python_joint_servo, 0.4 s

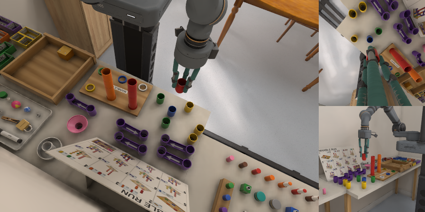R joints 4 -79 37 95 -15 54 -25, 323 378 244, 1 2 -100, 100 -8 1, 35. Torso joints 864. Base. Camera 747 394 791, -49 -9 -87, -36 93 11
arm.servo_j([0.072, -1.380, 0.650, 1.657, -0.257, 0.950, -0.430])
arm.gripper.move(0.035)
torso.move(0.864)
base.move(0.000, 0.000, 0.000)

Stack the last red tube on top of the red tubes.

arm.servo_j([0.278, -1.459, 0.470, 1.907, -0.235, 0.882, -0.558])
arm.gripper.move(0.029)
